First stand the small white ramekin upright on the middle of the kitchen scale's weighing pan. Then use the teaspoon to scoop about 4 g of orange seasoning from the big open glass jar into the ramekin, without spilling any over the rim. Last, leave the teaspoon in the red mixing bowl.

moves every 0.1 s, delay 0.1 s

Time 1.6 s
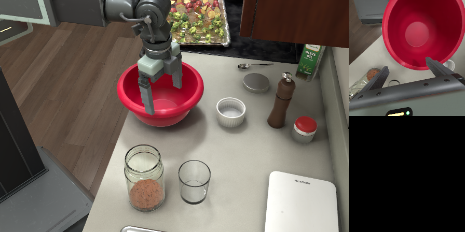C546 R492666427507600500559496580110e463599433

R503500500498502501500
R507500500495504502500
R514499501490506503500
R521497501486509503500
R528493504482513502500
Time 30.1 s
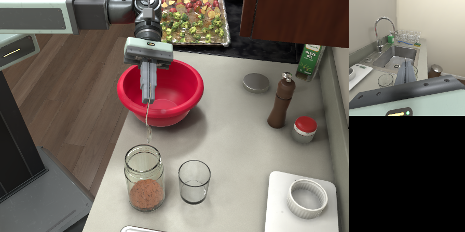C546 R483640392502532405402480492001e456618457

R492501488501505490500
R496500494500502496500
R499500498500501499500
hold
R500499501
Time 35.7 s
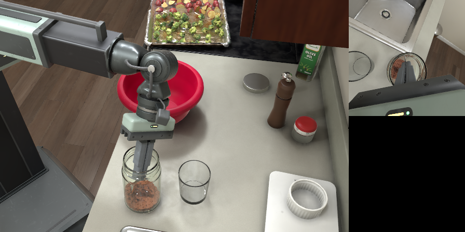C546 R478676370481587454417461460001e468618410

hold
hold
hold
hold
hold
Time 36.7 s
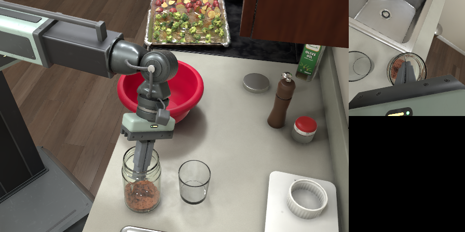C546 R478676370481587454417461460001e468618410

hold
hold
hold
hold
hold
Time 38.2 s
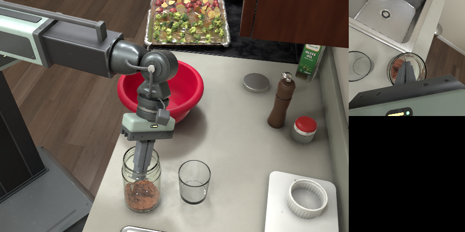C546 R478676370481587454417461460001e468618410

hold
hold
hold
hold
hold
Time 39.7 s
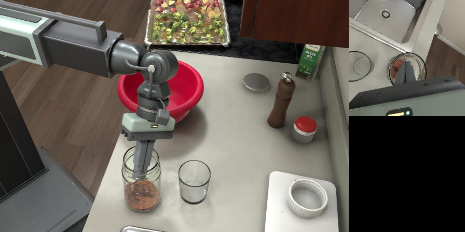C546 R478676370481587454417461460001e468618410

hold
hold
hold
hold
hold
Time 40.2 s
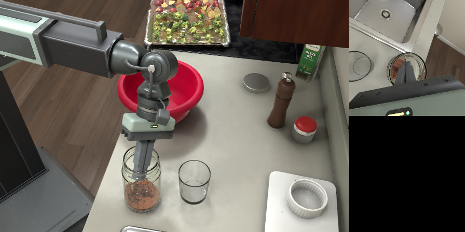C546 R478676370481587454417461460001e468618410

hold
hold
R501498500498500500500
R502496500497499501500
R503493500494497502500
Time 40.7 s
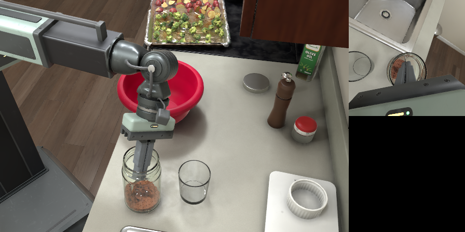C546 R478676370481586453417460461001e468618412

R504490499492496501500
R505487500491496501500
R505485502490495501500
R505485505490494503500
R505485507491494506500
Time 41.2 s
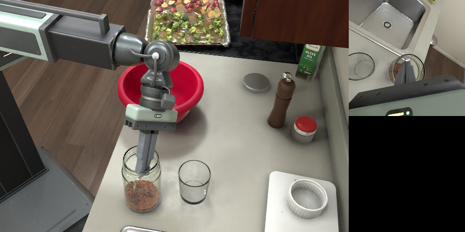C546 R481670370483577438422452461001e468618421

R506485508493495510500
R506486509495496513500
R508487507497498514500
R510489503499500515500
R514491499501503516500
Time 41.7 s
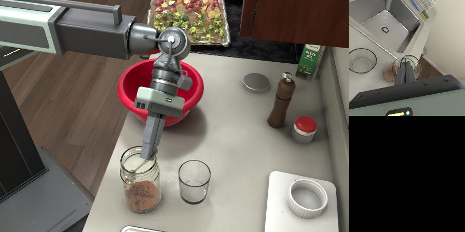C546 R484662374472566430437433461001e480618428

R516492497503505516500
R518489499502503516500
R517484503500500515500
R513480508495496512500
R508478511492491508500
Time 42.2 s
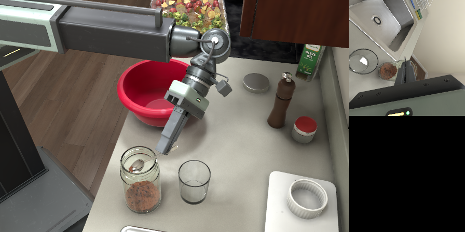C546 R492657374453558433456419461001e499618425

R502479513490488504500
R501481512490487500500
R511486510492485499500
R526490509494483499500
R542495508497480499500
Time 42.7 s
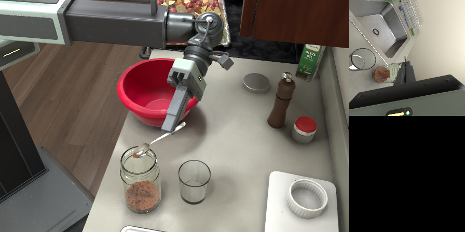C546 R498646381469542415470411466001e494618443

R553500508500478499500
R557504506502477499500
R559508505504475500500
R559511503505474501500
R559513502506474501500
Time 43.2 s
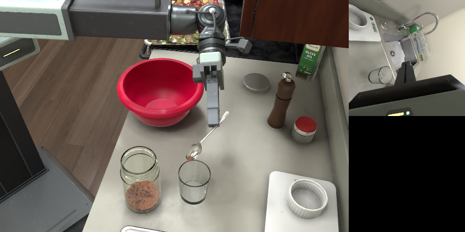C546 R527648384507545411486412455001e498618447

R558515501507474502500
R557515500507474503500
R556515499506474505500
R556516498506473506500
R554517497505471509500
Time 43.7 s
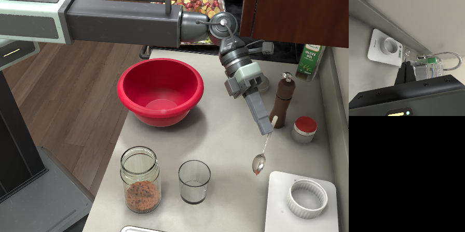C546 R555655385540555426513417446001e504618438

R549518496503470511500
R538522495505476512500
R527525495509485512500
R516520493514501504500
R508511492517515495500
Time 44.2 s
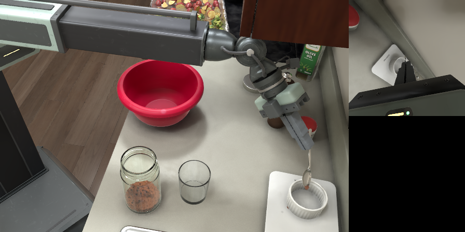C546 R580667382553573456552431449001e521618418

R503503490517525488500
R502498488518531484500
R502497488517533482500
R502496488517534481500
R499497489517534481500
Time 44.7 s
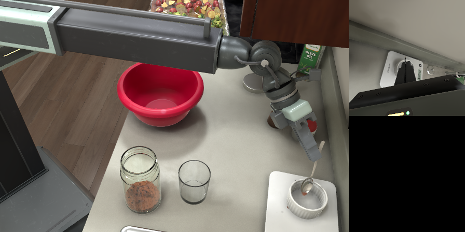C546 R582668376549574454498448415001e524618414

R496499489516534483500
R495500490514531485500
R496501492512526487500
R497500494508518490500
R498500497504511494500
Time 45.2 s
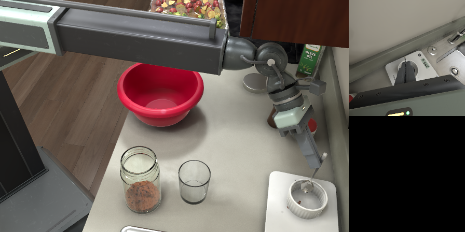C546 R580667371543574448440480423001e527618413

R499500499502505497500
hold
hold
hold
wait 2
R498495501499501498500
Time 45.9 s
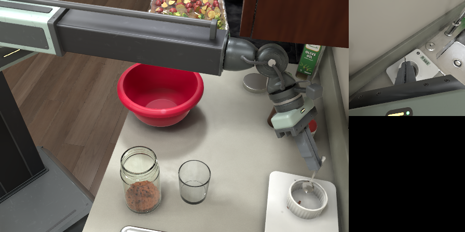C546 R579668370542573447434485426001e527618413

R495490502497503496500
R489482506493506492500
R482476511490510489500
R467474516490517490500
R454475521490524491500
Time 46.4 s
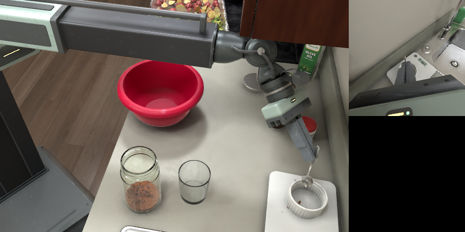C546 R573659374544561434424486437001e518618427

R448472522489526491500
R449471521488526490500
R457472518489522489500
R466475515490517490500
R476481511492512493500
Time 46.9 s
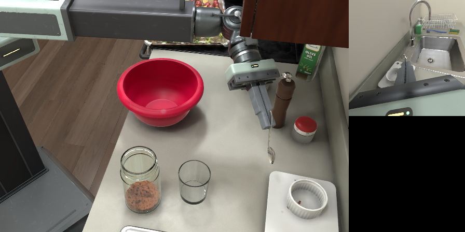C546 R550646384521543412404494474001e510618446

R486488506495507495500
R494494503497504498500
hold
hold
hold
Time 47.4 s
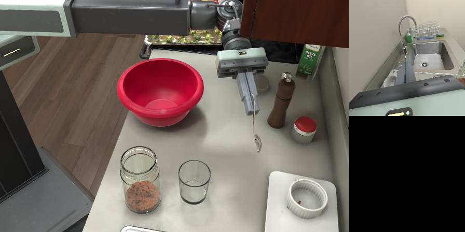C546 R542641388513534407401499486001e509618452

hold
R500504500e499504500
R500510500e499510500
R500516500e499516500
R500521500e499520500
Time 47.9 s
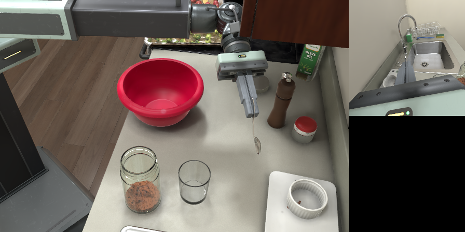C546 R543645388513534407401499486001e509622452

R500526500e499522499
R500528500e499522498
R500527500e499522499
R500524500e499522500
R500524500e499522500
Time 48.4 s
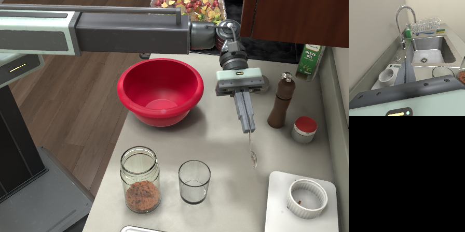C546 R543658388513535407401499486001e509635452

R500525500e499522500
R500524500e498522500
R500524500e498522500
R499523500e498522500
R499524500e498522500
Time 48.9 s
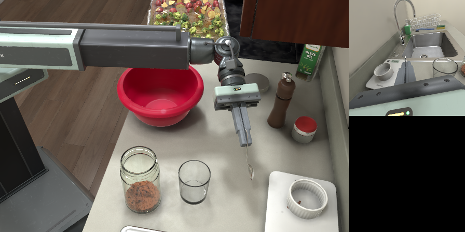C546 R542671388513535407401499486001e509647452

R500523500e499522500
R500520500e499522501
R500514500e499518501
R500507501e499509501
hold
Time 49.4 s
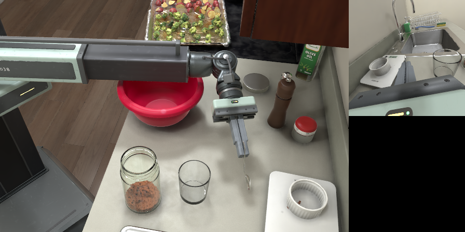C546 R542680388513534407401499486001e509657452

R500499500
hold
hold
R500503499502499500500
R500507498504499500500
R500511497505500500500
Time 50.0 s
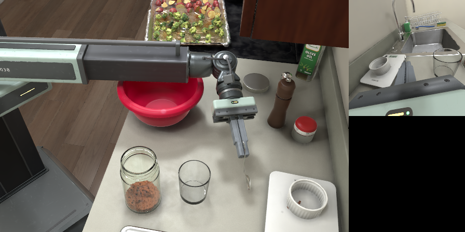C546 R543681387513535407401500485001e508657451

R501513498506500500500
R500510503505500500500
R498507508504500501500
R499508509
R499508508504500501500
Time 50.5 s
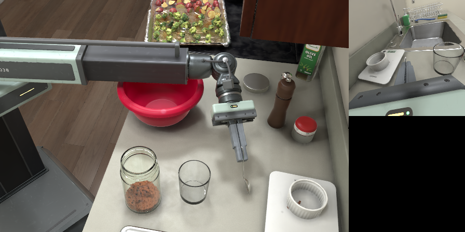C546 R542685388513542410401500486001e508657451

R499507507
R500506504
R500505502
hold
hold
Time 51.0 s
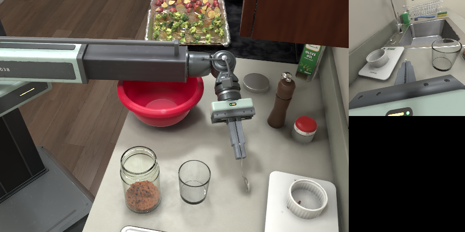C546 R542686391513543411401500485001e508657453

hold
R500503500
R500498500e500494498
R500491500e500487498
R500483499502500500500e500481498
R500478500e500479500
